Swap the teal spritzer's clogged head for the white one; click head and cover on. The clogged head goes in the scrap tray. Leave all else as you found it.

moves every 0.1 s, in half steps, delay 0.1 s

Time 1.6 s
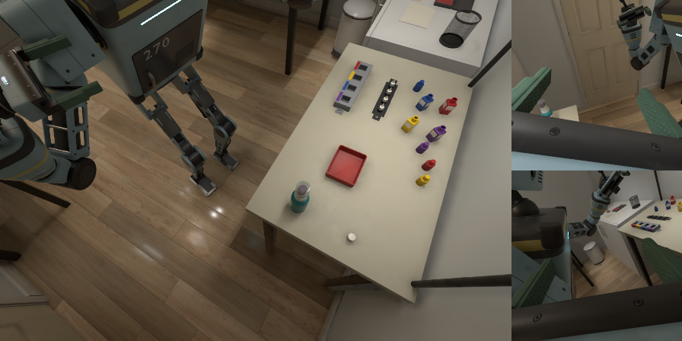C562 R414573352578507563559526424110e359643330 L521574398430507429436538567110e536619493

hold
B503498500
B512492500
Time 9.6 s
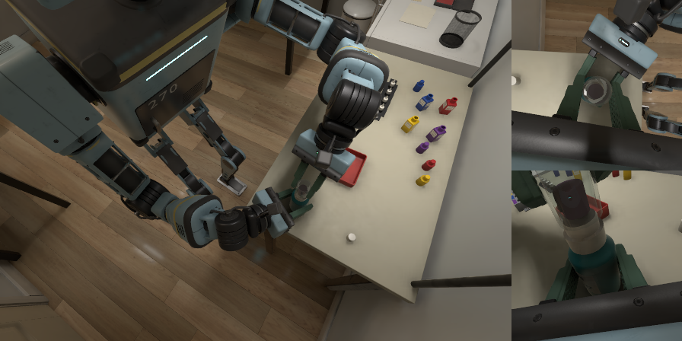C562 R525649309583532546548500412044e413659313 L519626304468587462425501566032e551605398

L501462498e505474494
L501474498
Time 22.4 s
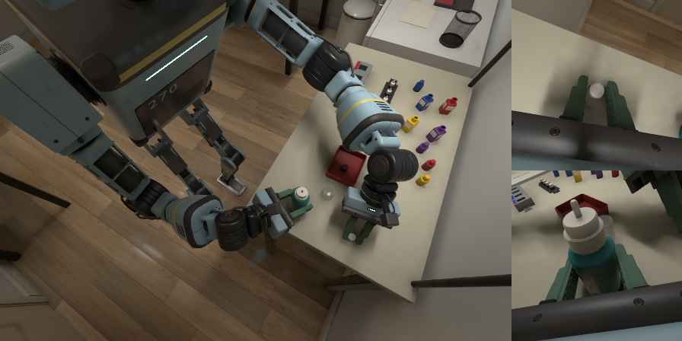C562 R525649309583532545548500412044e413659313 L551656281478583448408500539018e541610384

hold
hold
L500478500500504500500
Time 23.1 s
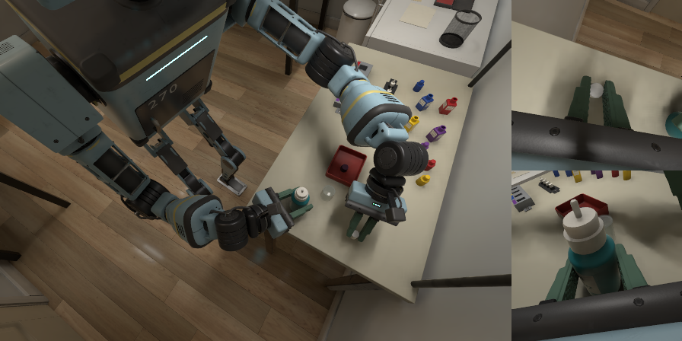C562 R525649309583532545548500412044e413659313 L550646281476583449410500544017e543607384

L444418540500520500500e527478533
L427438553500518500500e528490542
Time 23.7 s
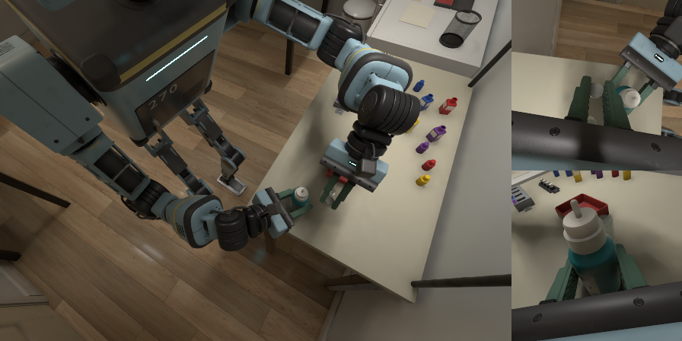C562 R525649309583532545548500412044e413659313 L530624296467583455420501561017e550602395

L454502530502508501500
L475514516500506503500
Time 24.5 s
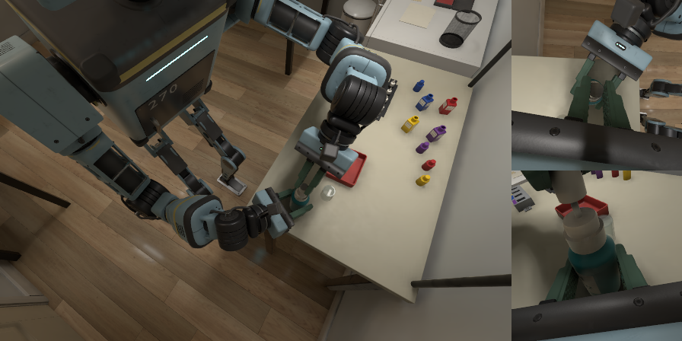C562 R525649309583532545548500412044e413659313 L520626303463583458425500566016e551607400

L500502500
hold
L501506498
L501508498
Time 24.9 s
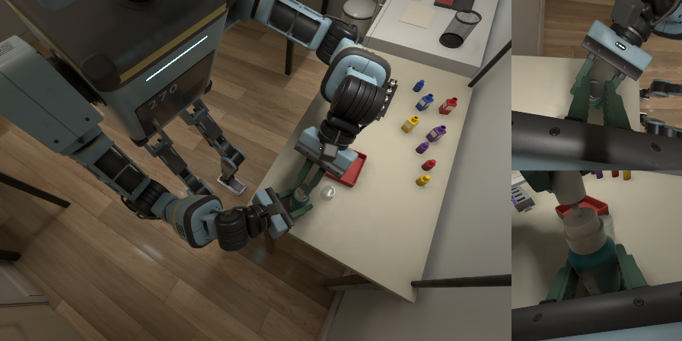C562 R525649309583532545548500412044e413659313 L519626304463583458425500566016e551607400

L501508498
L502506501
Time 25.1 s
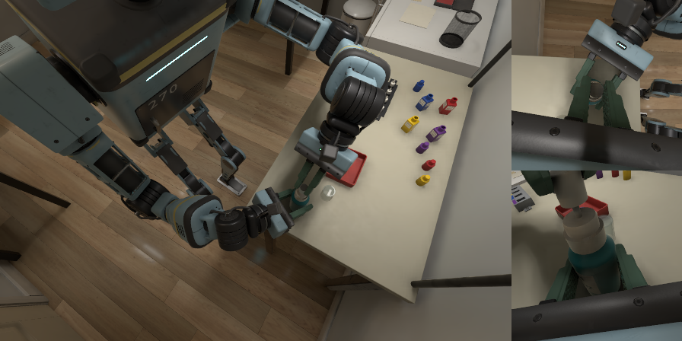C562 R525649309583532545548500412044e413659313 L520627303463583458425500566016e551607400

L502506501
hold
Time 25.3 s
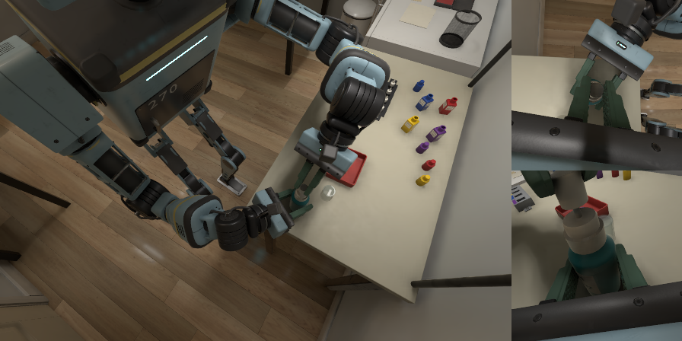C562 R525649309583532545548500412044e413659313 L520627304463582458425500566016e551607400

hold
L501510498
L501516498
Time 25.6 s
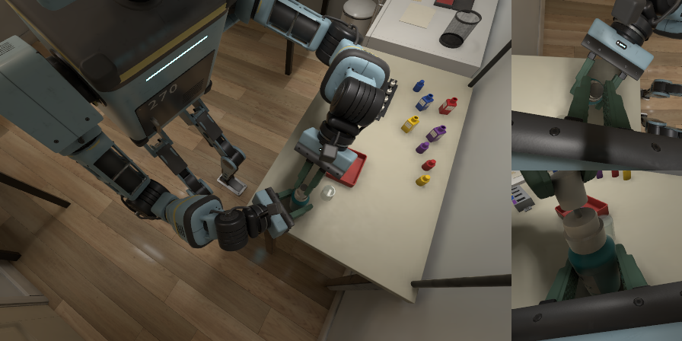C562 R525649309583532545548500412044e413659313 L520627304463582457425500566016e551607400

L501522498
L501526498
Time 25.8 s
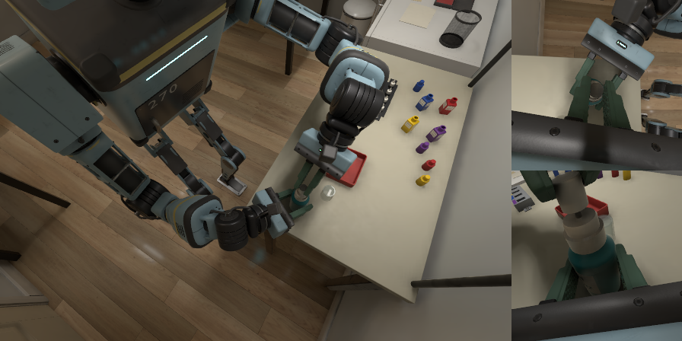C562 R525649309583532545548500412044e413659313 L519628304462582457425500566016e551608400

L501528498
L501528498
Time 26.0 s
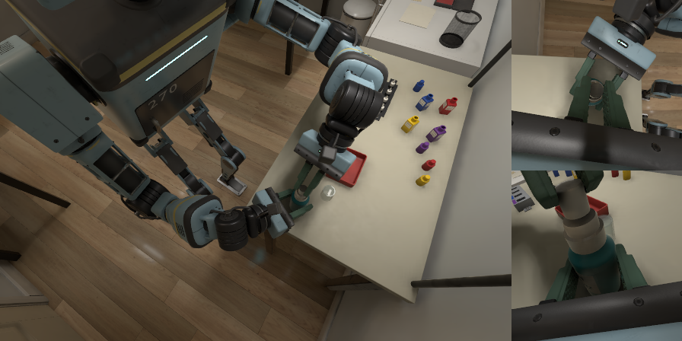C562 R525649309583533545548500412044e414659313 L519629304462582457425500566017e551608401

hold
L501530498
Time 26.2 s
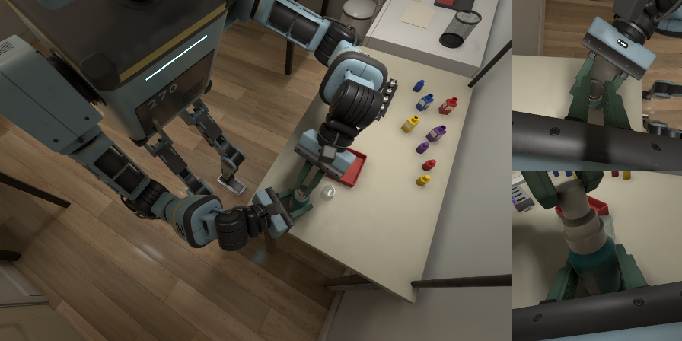C562 R525649309583533545548500412044e414659313 L519629304462582456425501566016e550609401

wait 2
L501522498
L501514498
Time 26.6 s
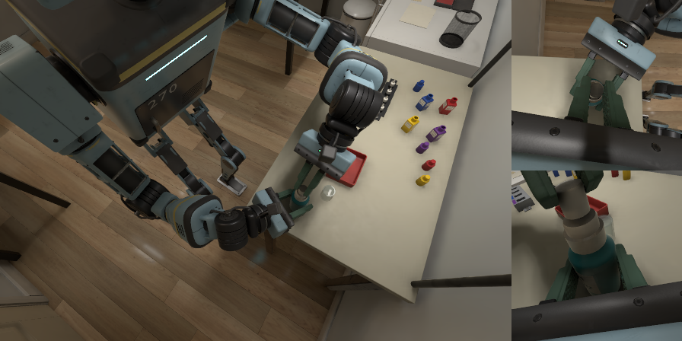C562 R525649309583532545548500412044e414659313 L519629304462582456425501566016e550609401

L501504498
L501498498
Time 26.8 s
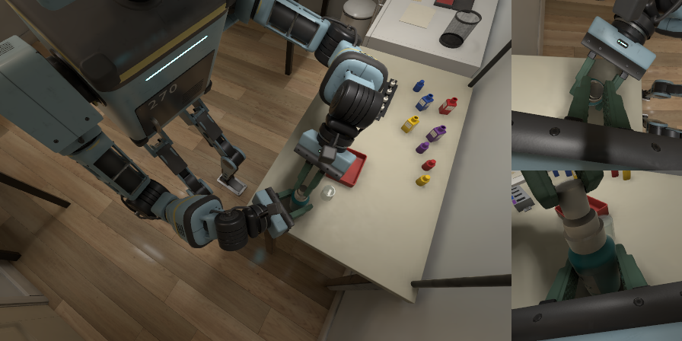C562 R525649309583532545548500412044e414659313 L519629304462582457425500566016e550609401

L501496498
hold
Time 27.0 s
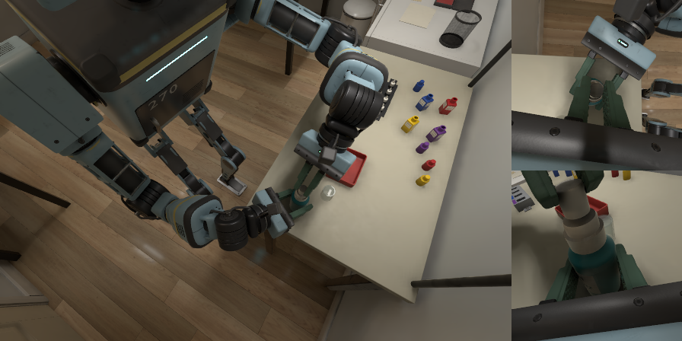C562 R525649309583532545548500412044e413659313 L519629304463583458425500566016e550608400

hold
L501498498500500500510
L501502498500500500515
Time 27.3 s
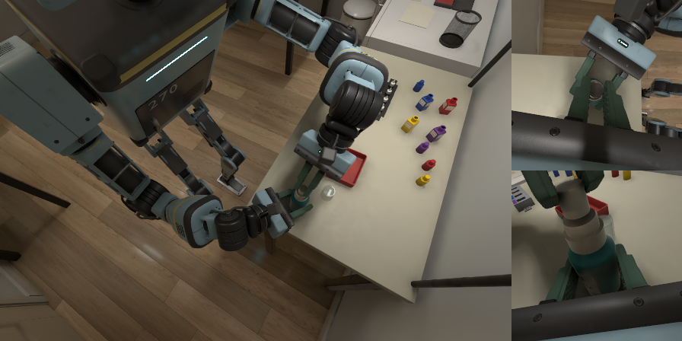C562 R525649309583532545548500412044e413659313 L519629304463583458425500566016e550608400

hold
L502502501500500500507
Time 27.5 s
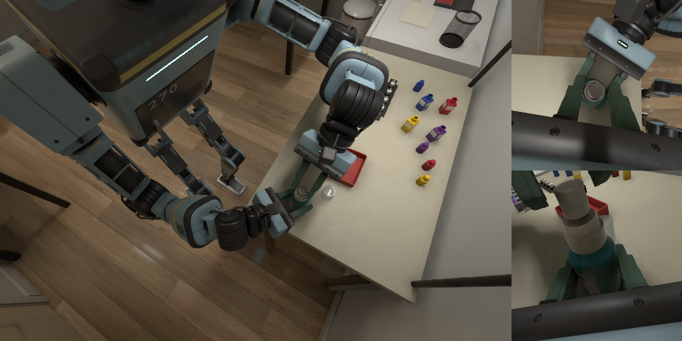C562 R525649309583532545548500412044e413659313 L519629303463583458425500566031e550608400

L504484501500498500500
L509468502501498498504e508474499
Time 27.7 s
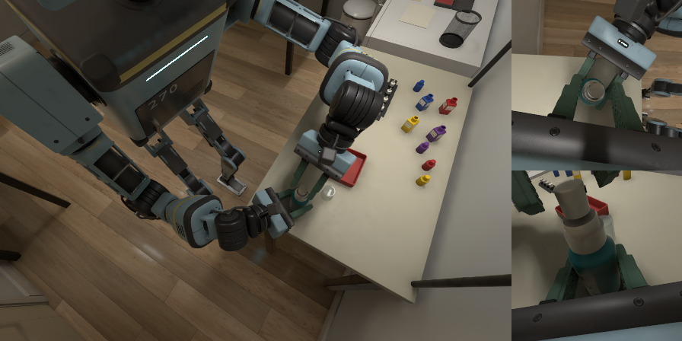C562 R525649309583532545548500412044e413659313 L520629304463583458425500566038e550608400

L525472507502498497500
L546488515504496498505
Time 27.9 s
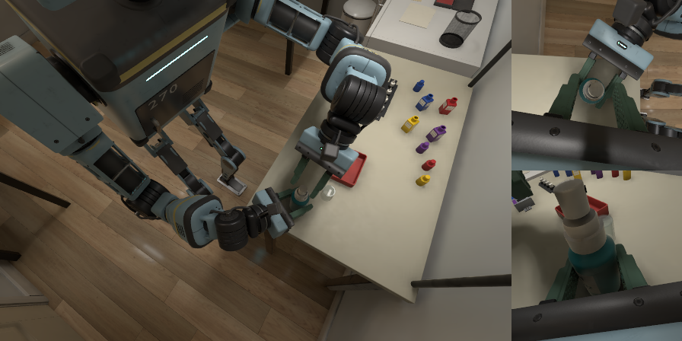C562 R525649309583532545548500412044e413659313 L520625304464583458424500565042e551606400

L569514522504496498500
L581540526504496498506
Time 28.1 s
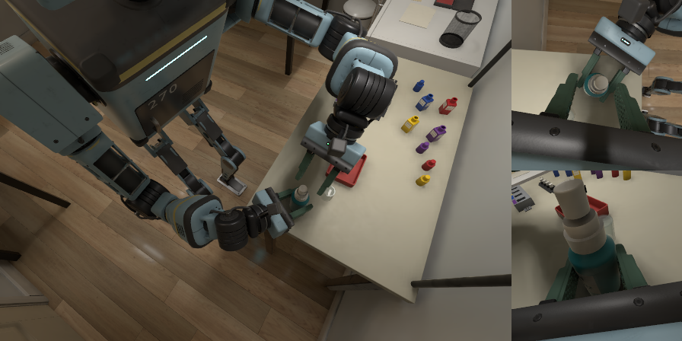C562 R525649309583532545548500412044e413659313 L525624305465584458424500564047e552604401

L569568522505494496500
L547582514504494495500
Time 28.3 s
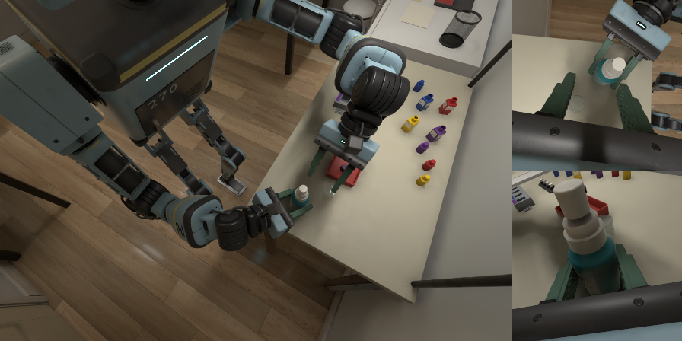C562 R525649309583532545548500412044e413659313 L533627308466585459423500563053e553605405

L525574507502496497500
L512552501501498498500
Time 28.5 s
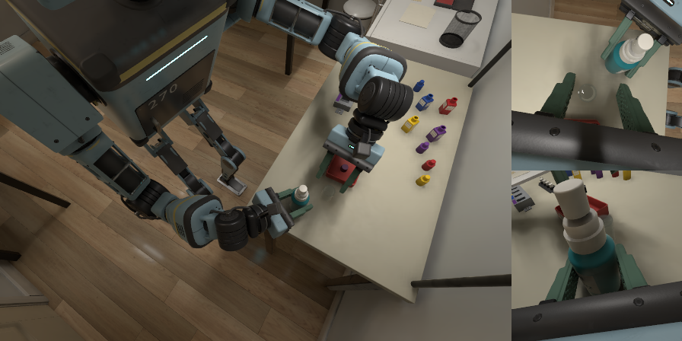C562 R525649309583532545548500412044e413659313 L539636310469586460421500562053e553608408

L503532500501498498500
L500518500501498498503
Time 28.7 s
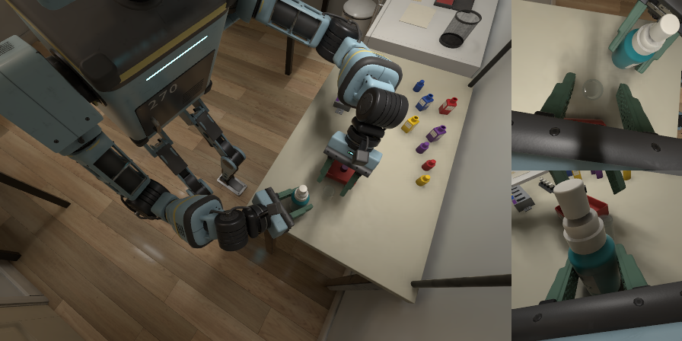C562 R525649309583532545548500412044e413659313 L540642310469586460421500561053e552610409

hold
L501502498
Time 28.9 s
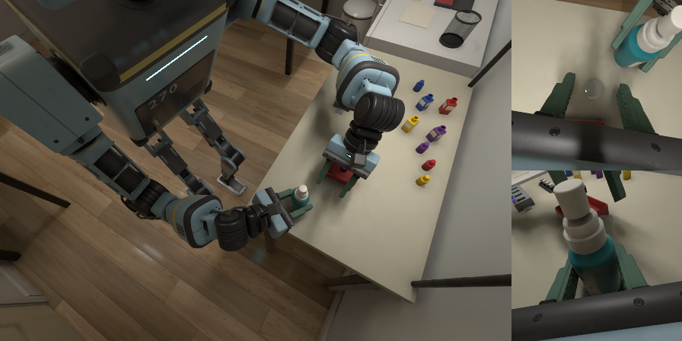C562 R525649309583532545548500412044e413659313 L540644311470587460420500560057e552611409

hold
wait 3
L501522498500500500494
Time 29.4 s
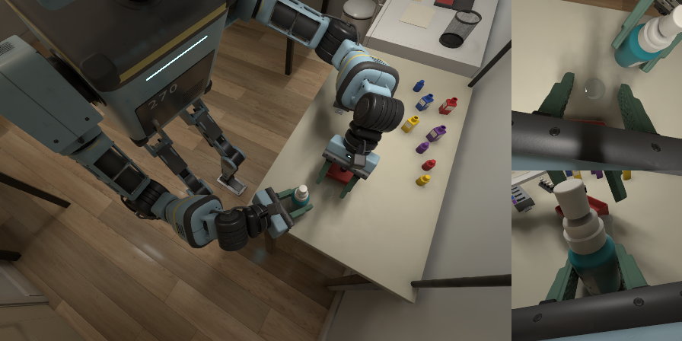C562 R525649309583532545548500412044e413659313 L540644310470587460420500560056e552611409

L501542498500500500491e495512504
L503546500e495512504
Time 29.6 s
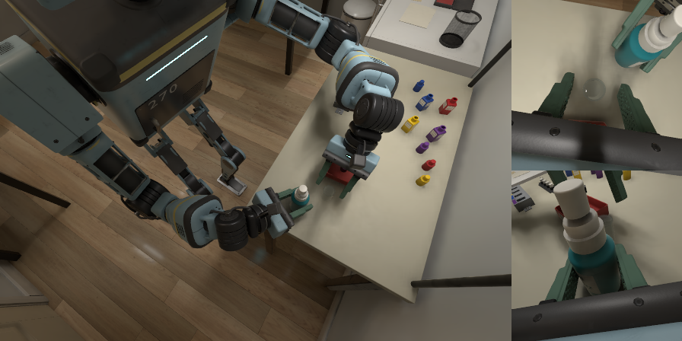C562 R525649309583532545548500412044e413659313 L540646310471587460420501560051e552612409

L504536501
L503526500
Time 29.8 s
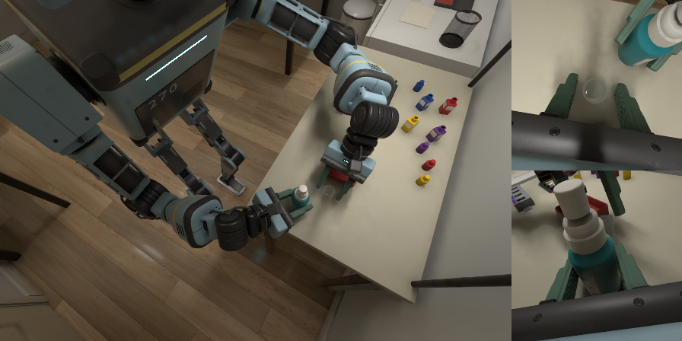C562 R525649309583532545548500412044e413659313 L540651310470587460420500560047e551613409

L501516498
hold
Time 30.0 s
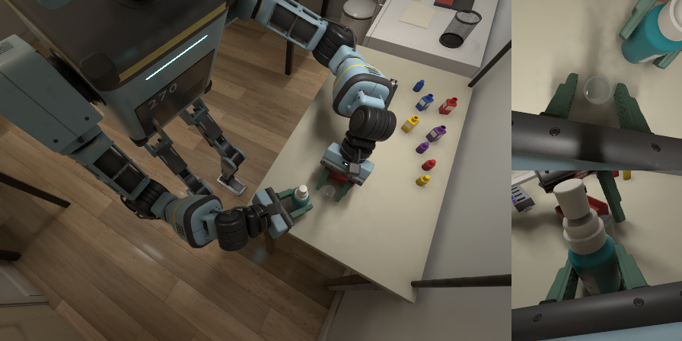C562 R525649309583532545548500412044e413659313 L541654310470587460420500560047e551614410

hold
L500500500502500501477
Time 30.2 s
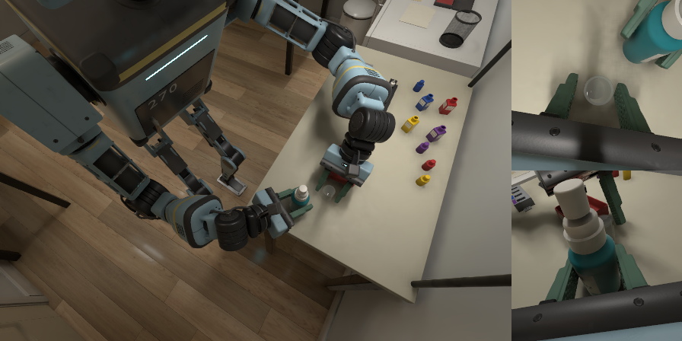C562 R525649309583532545548500412044e413659313 L540654310470587460420500560047e550615410

hold
hold
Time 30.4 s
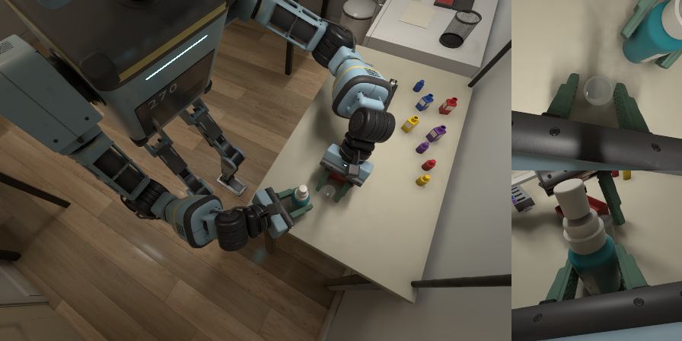C562 R525649309583532545548500412044e413659313 L540654310470587461420500560038e550615410

hold
hold
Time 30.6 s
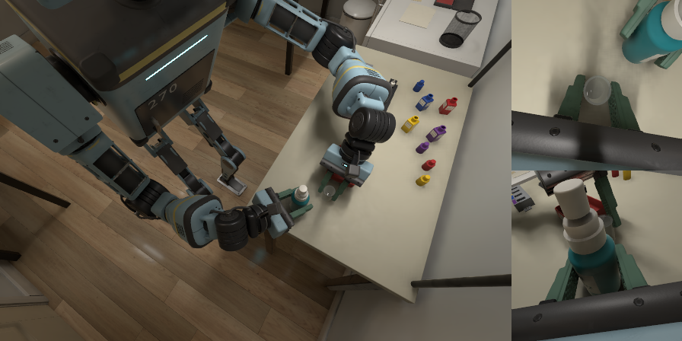C562 R525649309583532545548500412044e413659313 L540654310470587461420500560030e550615409

hold
L501478498500502500494
L501450498
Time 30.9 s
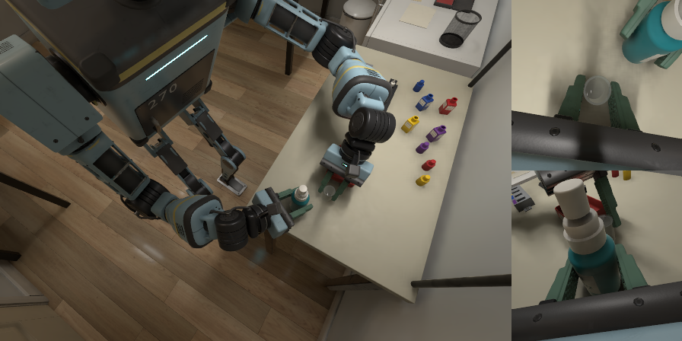C562 R525649309583532545548500412044e413659313 L540654311470587461420500560030e550615409

L498420499500502500500
L494404498500504500500
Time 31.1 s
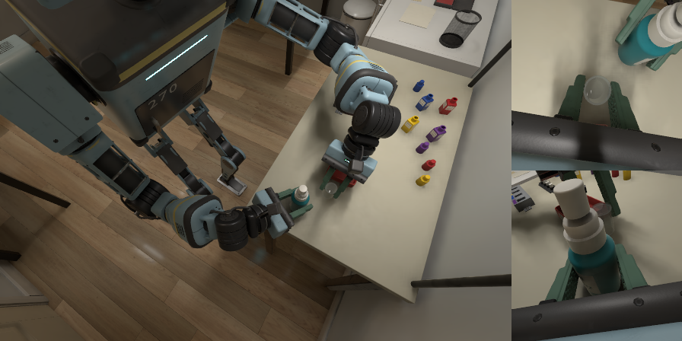C562 R525649309583532545548500412044e413659313 L540647310470587461421500561030e551613409

L482398494500506500500
L466400489500506500500e509452472
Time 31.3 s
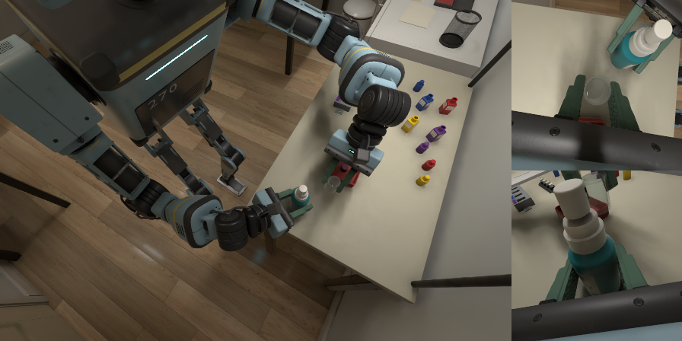C562 R525649309583532545548500412044e413659313 L539636310469587461422500562030e553608408

L448414483500504500500e504456465
L434432477500504500500e496466459
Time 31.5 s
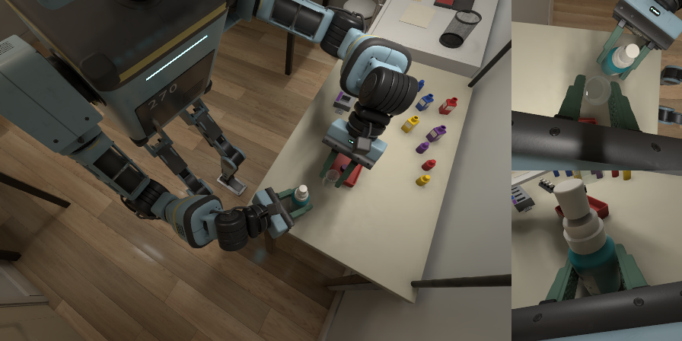C562 R525649309583532545548500412044e413659313 L535625309469587462423500564030e554603405

L434460475502504501500
L443488479502504501500
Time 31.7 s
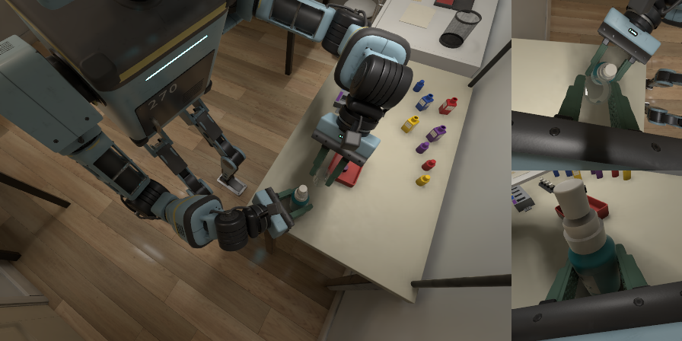C562 R525649309583532545548500412044e413659313 L527619306468587462424501565030e553600401

L463520486
L480540493
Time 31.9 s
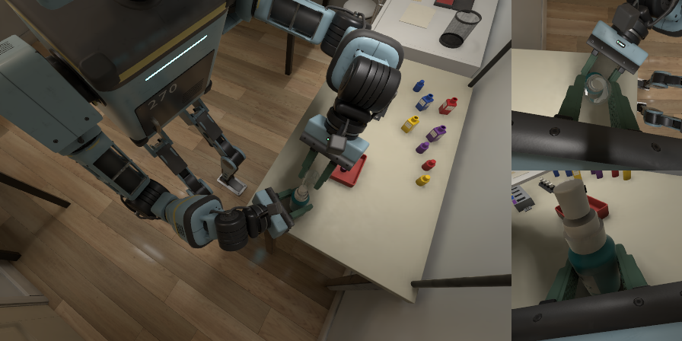C562 R525649309583532545548500412044e413659313 L521618304468587463425500566030e552599397

L491542496499500502500
L497530498
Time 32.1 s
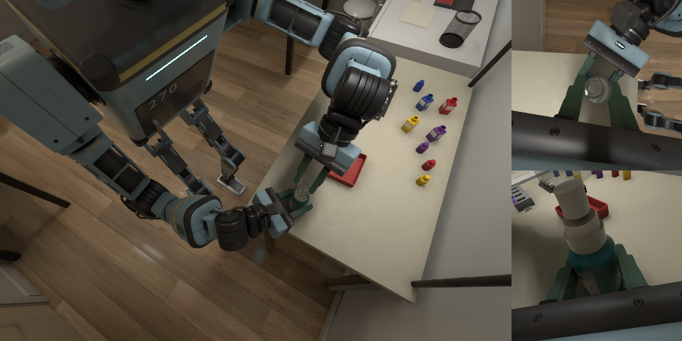C562 R525649309583532545548500412044e413659313 L520623304467587463425500566030e551601396

L501520498
L503512500
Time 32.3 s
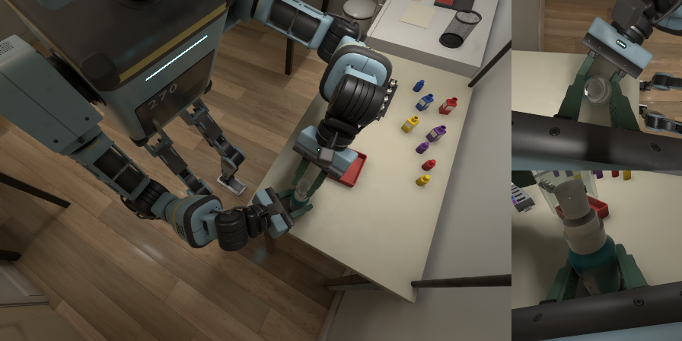C562 R525649309583532545548500412044e413659313 L520626304467587463425500566031e551603397

L503506500500500500504
hold
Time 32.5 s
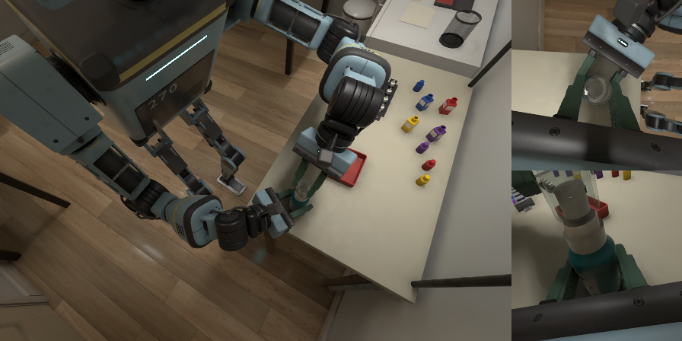C562 R525649309583532545548500412044e413659313 L520627304467587463425500566031e551604397

L500502500
hold
hold
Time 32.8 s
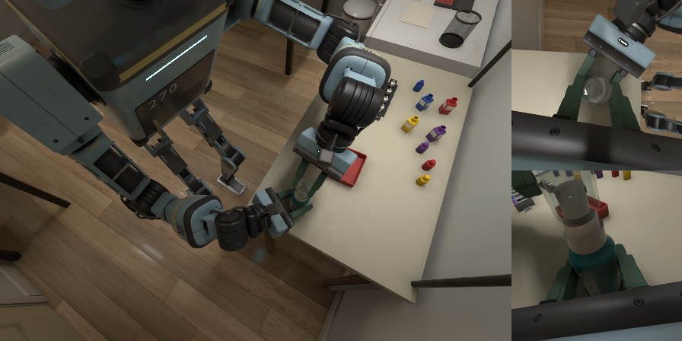C562 R525649309583532545548500412044e413659313 L520627304467587463425500566032e551604397

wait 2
L501502498
L501506498
L501508498
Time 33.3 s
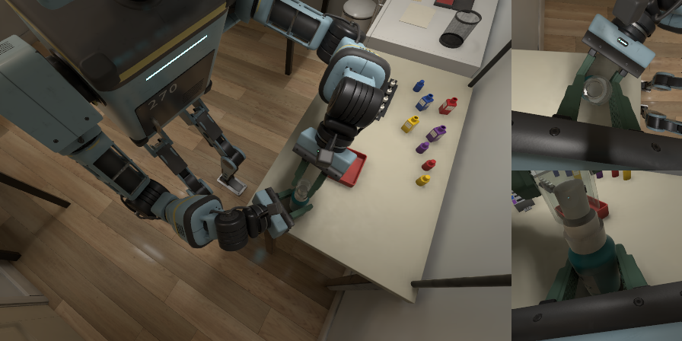C562 R525649309583532545548500412044e413659313 L520627304467587463425500566032e551604397

L501510498
L500512500
